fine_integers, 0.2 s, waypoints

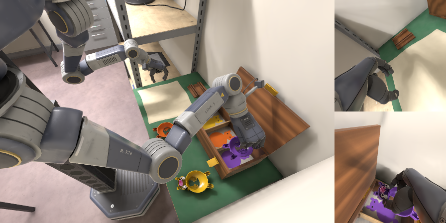R 631 -164 143, 28 -6 -96, 21 -97 13, 17, tips 15 25 124, 15 68 125, 6 45 63, -10 43 56, -22 41 51. L 350 318 75, 0 0 -100, -97 -23 0, 45, tips 15 -17 124, 24 -77 125, 6 -77 126, -10 -40 66, -22 -40 59. Base. Camera 306 -369 656, 7 61 -79, 99 -15 -3
63077,-16362,14349,29975,3521,4109,1652,1537,2482,12409,1531,6795,12512,636,4473,6320,-1001,4297,5642,-2203,4149,5101,35041,31754,7463,-24620,19428,-6,4475,1463,-1717,12425,2402,-7683,12547,646,-7700,12565,-970,-3995,6609,-2169,-3958,5929,0,0,0

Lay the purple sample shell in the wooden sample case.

63112,-16464,12395,29963,3559,4115,149,1595,2870,12306,1603,6374,12399,636,4425,6532,-1002,4190,5838,-2141,4103,5202,35057,31708,7465,-24512,19530,-10,4492,1482,-1784,12427,2398,-7597,12545,642,-7611,12559,-974,-3990,6590,-2129,-3953,5868,51,-3,-7
